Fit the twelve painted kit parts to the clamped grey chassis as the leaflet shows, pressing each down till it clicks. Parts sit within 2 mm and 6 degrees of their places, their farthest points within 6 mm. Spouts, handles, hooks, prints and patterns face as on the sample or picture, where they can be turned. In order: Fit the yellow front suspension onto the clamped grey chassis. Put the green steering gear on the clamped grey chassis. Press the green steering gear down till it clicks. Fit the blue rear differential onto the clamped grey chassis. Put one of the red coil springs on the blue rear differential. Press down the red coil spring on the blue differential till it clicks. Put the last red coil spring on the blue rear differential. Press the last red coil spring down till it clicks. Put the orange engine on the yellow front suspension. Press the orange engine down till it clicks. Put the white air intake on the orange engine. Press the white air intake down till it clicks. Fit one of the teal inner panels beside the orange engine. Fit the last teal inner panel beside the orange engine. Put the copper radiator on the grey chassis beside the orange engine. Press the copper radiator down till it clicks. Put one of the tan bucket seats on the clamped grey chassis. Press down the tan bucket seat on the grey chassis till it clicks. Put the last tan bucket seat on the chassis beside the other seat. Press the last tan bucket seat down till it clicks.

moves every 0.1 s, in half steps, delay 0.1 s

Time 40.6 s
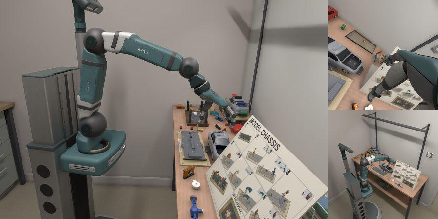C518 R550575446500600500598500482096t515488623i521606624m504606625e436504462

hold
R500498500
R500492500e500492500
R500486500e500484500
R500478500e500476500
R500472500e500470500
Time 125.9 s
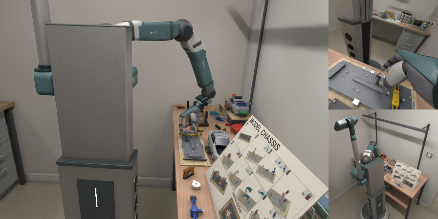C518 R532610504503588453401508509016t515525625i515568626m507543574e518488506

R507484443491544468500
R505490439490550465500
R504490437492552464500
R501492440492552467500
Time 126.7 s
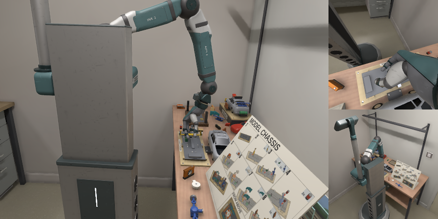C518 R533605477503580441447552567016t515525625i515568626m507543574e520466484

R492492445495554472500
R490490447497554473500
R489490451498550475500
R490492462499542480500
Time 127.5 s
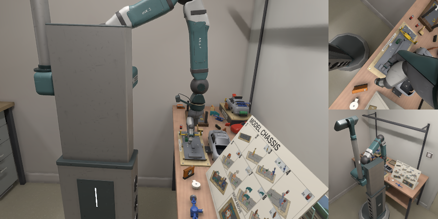C518 R530603462492580440505561579016t515525625i515568626m507543574e518457469

hold
B501500498
B503500492
B507500482
B511500472
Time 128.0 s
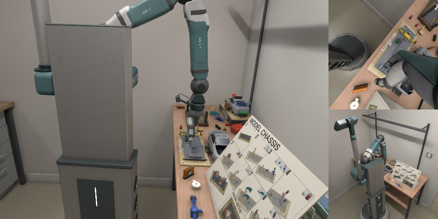C518 R530603461491580440505560579016t515525625i515568626m507543574e518457469

B514500464
B517499456
B520499448
R501500498 B523499441
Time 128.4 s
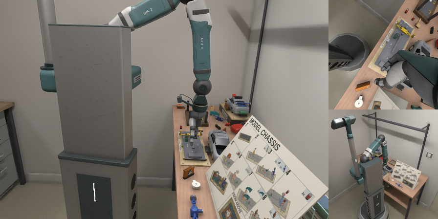C518 R532603457483580442516560578016t515525625i515568626m507543574e521457466

B526498435
R500500500 B528498429
B529498425
B530498423
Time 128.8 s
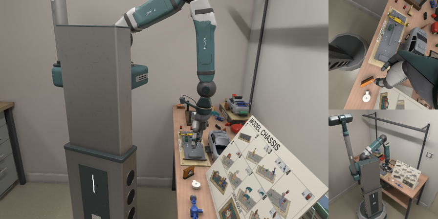C518 R533603450471580446532561573016t515525625i515568626m507543574e524457461

B532498420
B533497418
B532497417
B532497419
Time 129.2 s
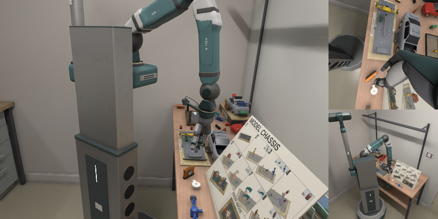C518 R533603442459579455549561563016t515525625i515568626m507543574e527457455

B531497423
B530498426
B528498429
B526498433
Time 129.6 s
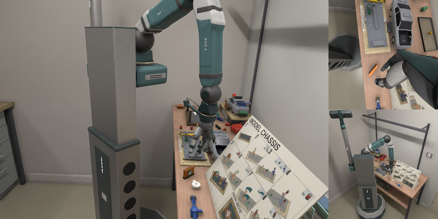C518 R531603436451580464560561552016t515525625i515568626m507543574e528457450

B524498438
B521498446
B518499454
B515499462
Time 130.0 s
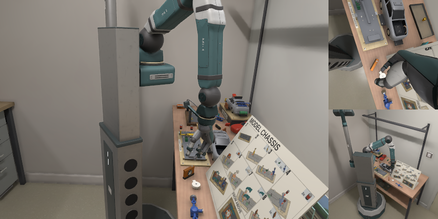C518 R528603430445579474569561540016t515525625i515568626m507543574e528457445

R500500500 B512499469
B509499477
B505499487
hold
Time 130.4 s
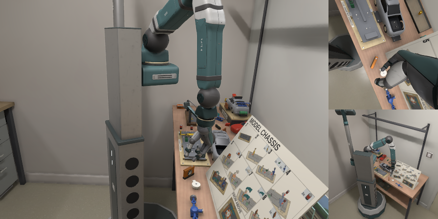C518 R527603428443579478572561534016t515525625i515568626m507543574e528457442

hold
R500502487494512498500t500498500i500503500 B500500500
R504504471488524492500t500497500i500504500
R505508454479538487500t500497500
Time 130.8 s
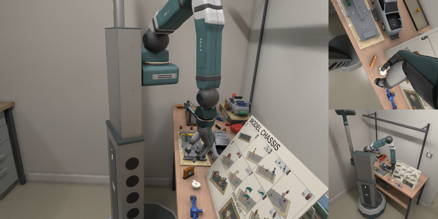C518 R527603425443580480576560525018t515524625i515571626m507543574e527458442

R504510443475548483500
R501510438473554479500
R501510435473556476500
R499510433474556475500
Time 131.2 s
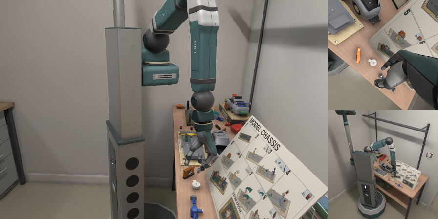C518 R528605414448584485585551489021t515522625i515572626m507543574e523459439

R497510434475554473500
R494510434475552471500
R494510434474552469500
R491512437473550466500
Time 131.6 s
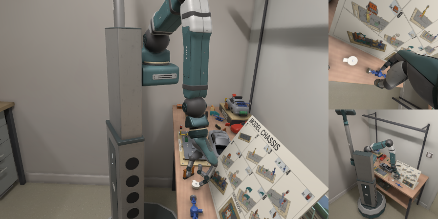C518 R528608400460591488580528447021t515522625i515572626m507543574e519463434

R489514440475546468500
R491520452481534473500
R493524468487522481500
R496518486494510492500
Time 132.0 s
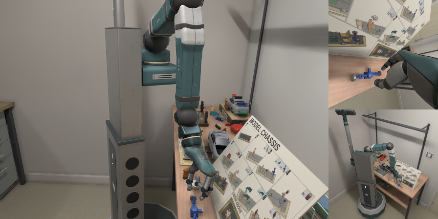C518 R527612388477596483563501422021t515522625i515572626m507543574e514473428

R498508496
hold
R500500500500500500500
hold
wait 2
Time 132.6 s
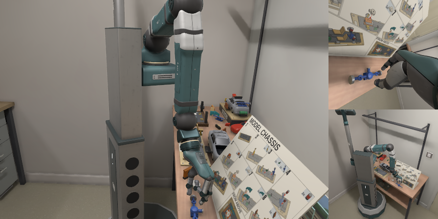C518 R527613387478596483562500421021t515522625i515572626m507543574e514474428

R500516503
R502534504
R503544503
R502544501
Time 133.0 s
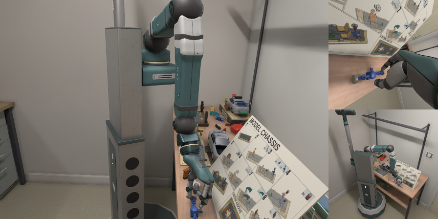C518 R527618388478596483562500421021t515522625i515572626m507543574e515477427

R500538500
R500528500
R502514501
R502504501
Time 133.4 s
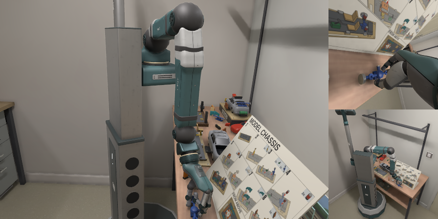C518 R527625388478596483562500421021t515522625i515572626m507543574e515485425

hold
hold
Rt500506500i500494500
hold
Rt500506500i500494500
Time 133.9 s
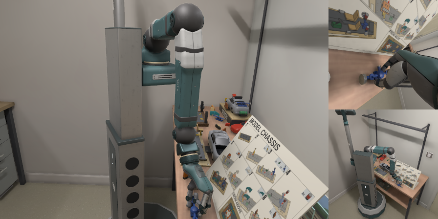C518 R527625388478596483562500421015t515526625i515568626m507543574e515486425

Rt500505500i500494500
Rt500501499i500497499
Rt501507498i502491498m500500499
Rt501515495i502486495m500500497
Rt502519494i503483494
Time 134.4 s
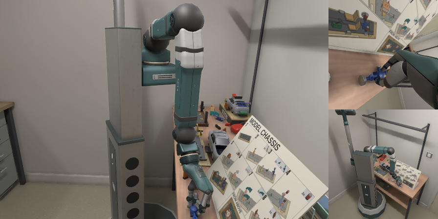C518 R527625388478596483562500421011t515527624i516565625m507543574e515486425

Rm500500497
Rt502518495i503483495m500500497
Rm500500497
Rm500500497
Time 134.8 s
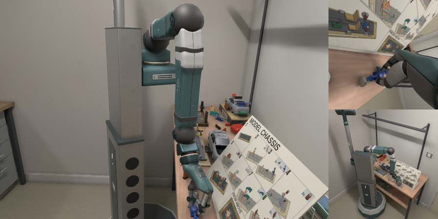C518 R527625388478596483562500421010t515529624i516564625m507544570e515486425

hold
R500492500m500500497
R500476500
R500452500m500500497
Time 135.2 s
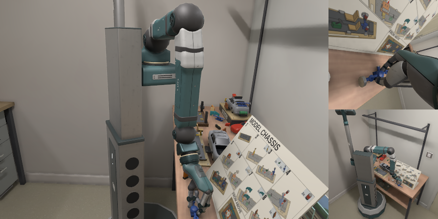C518 R527625388478596483562500421010t515529624i516565625m507544567e515485425

R500428500
R503404500500500500500
R510386501500498500500t503518495m500501498
R524378503500494500500
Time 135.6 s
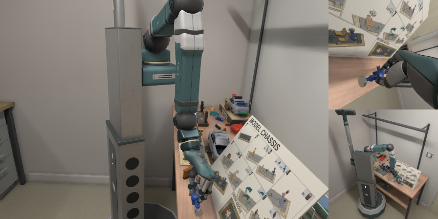C518 R528607388478596483562500422010t515529624i516565625m507544564e514465432

R546382502500490500500
R564392505501486498500
R577400509503484500500
R586406514503482500500
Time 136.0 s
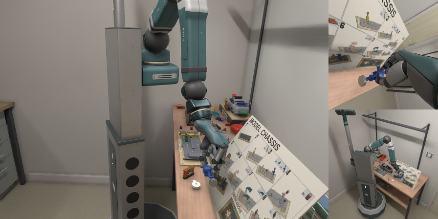C518 R538582389480596481568500427010t516529624i516565625m507545562e516446446

R592410519501482498500
R599416523501480498500
R603424528501478498500
R607432535501478498500
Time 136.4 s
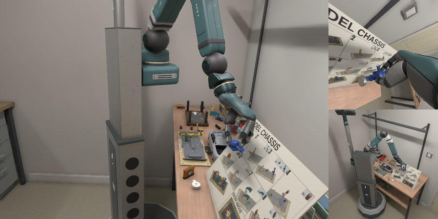C518 R558564393483596479578500437010t516529624i516565625m507545562e519436459

R609440542501478498500
R611450549501478498500
R610460556501478498500
R596472554501480498500
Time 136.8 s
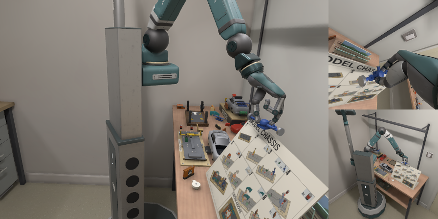C518 R578553400486596477586500449010t516529624i516565625m507545562e522433466

R576480544501484498500
R549488532501490498500
R522496517
hold
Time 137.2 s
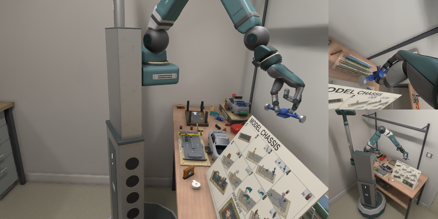C518 R594548410490597477592500460010t516529624i516565625m507545562e527432471

hold
hold
B498500501
B493500504
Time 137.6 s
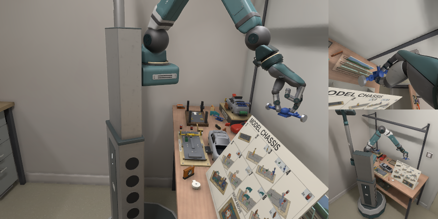C518 R595548410490597477592500460010t516529624i516565625m507545562e527432471

B485500508
B476500513
B468500517
B461499521
